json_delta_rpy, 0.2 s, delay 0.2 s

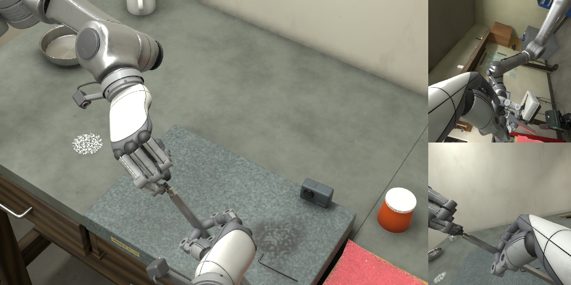R 663 -118 286, -26 76 -59, 86 46 21, 0, tips 18 41 123, 19 62 124, 7 49 67, -11 46 60. L 617 -74 352, 51 -47 -72, 26 88 -39, 14, tips 16 -30 122, 18 -72 124, 7 -47 80, -11 -43 71. Camera 565 -689 1092, 14 67 -73, 98 -18 2

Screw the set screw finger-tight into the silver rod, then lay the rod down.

{"left": {"position": {"x": -0.7, "y": -0.6, "z": 0.0}, "rotation": {"roll": 0.0, "pitch": 0.6, "yaw": 0.0}, "grip": 0.07, "thumb": {"thumb_x": 0.3, "thumb_y": -3.3, "thumb_z": -0.1}, "index": {"index_x": 0.9, "index_y": 4.6, "index_z": 0.1}}}
